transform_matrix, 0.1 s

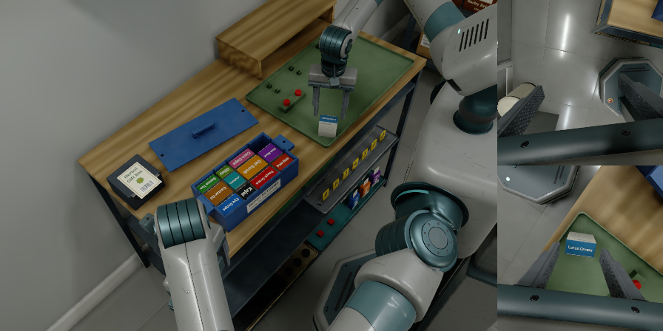R 406 -248 100, -1 0 -100, 97 23 -1, 69. L 391 448 272, 0 0 -100, 9 -100 0, 128. Base. Camera 117 669 1087, 34 -51 -79, -88 -46 -8
right matrix: -0.229 0.973 -0.009 0.406 0.973 0.229 0.003 -0.248 0.005 -0.008 -1.000 0.100; gripper: 0.069
left matrix: 0.996 0.085 0.000 0.391 0.085 -0.996 0.001 0.448 0.000 -0.001 -1.000 0.272; gripper: 0.128
base: 0.000 0.000 0.000

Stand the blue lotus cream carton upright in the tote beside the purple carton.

right matrix: -0.229 0.973 -0.009 0.406 0.973 0.229 0.000 -0.249 0.002 -0.009 -1.000 0.097
left matrix: 0.996 0.085 -0.001 0.391 0.085 -0.996 0.002 0.449 0.000 -0.002 -1.000 0.271
